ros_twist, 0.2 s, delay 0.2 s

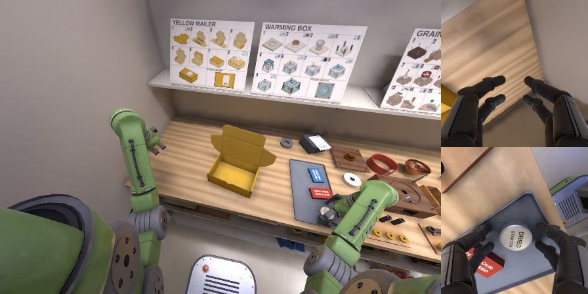R 423 -438 21, 6 10 -99, -82 58 1, 74, tips 18 -45 146, 18 45 146, -18 45 146, -18 -45 146. L 513 389 240, 46 19 -87, 47 78 42, 30, tips 18 23 146, 18 -23 146, -18 -24 146, -18 23 147. Base. Head 10 48. Camera 110 13 734, 66 12 -74, 18 -98 0

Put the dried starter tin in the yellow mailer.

right_twist: {linear: {x: 0.000, y: 0.000, z: 0.000}, angular: {x: 0.00, y: 0.00, z: 0.00}}
right_gripper: {position: 0.061}
right_thumb: {thumb_x: 0.000, thumb_y: 0.012, thumb_z: 0.000}
right_index: {index_x: 0.000, index_y: -0.006, index_z: 0.000}
right_middle: {middle_x: 0.000, middle_y: -0.010, middle_z: 0.000}
right_ring: {ring_x: 0.000, ring_y: 0.008, ring_z: 0.000}
left_twist: {linear: {x: 0.000, y: 0.000, z: 0.000}, angular: {x: 0.00, y: 0.00, z: 0.00}}
left_gripper: {position: 0.030}
left_thumb: {thumb_x: 0.000, thumb_y: 0.000, thumb_z: 0.000}
left_index: {index_x: 0.000, index_y: 0.000, index_z: 0.000}
left_middle: {middle_x: 0.000, middle_y: 0.000, middle_z: 0.000}
left_ring: {ring_x: 0.000, ring_y: 0.000, ring_z: 0.000}
cmd_vel: {linear: {x: 0.000, y: 0.000}, angular: {z: 0.00}}
head: {pan: 0.00, tilt: 0.00}
